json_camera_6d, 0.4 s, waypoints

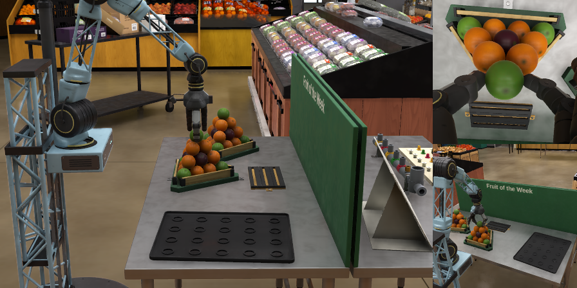R -78 -43 2444, 1 96 28, -2 -28 96, 51, tips 0 -39 176, 30 98 175, 0 36 178, -30 94 176. Base. Camera 845, -1 -96 -28
{"arm": {"position": [-0.078, -0.043, 2.444], "rotation": [-1.000, 0.012, -0.015, -0.018, -0.282, 0.959], "gripper": 0.051, "thumb": [0.000, -0.039, 0.176], "index": [0.030, 0.098, 0.175], "middle": [0.000, 0.036, 0.178], "ring": [-0.030, 0.094, 0.176]}, "base": [0.000, 0.000, 0.000]}

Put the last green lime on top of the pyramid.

{"arm": {"position": [-0.078, -0.045, 2.444], "rotation": [-1.000, 0.013, -0.016, -0.019, -0.282, 0.959], "gripper": 0.051, "thumb": [0.000, -0.040, 0.176], "index": [0.030, 0.098, 0.176], "middle": [0.000, 0.037, 0.178], "ring": [-0.030, 0.094, 0.176]}, "base": [0.000, 0.000, 0.000]}
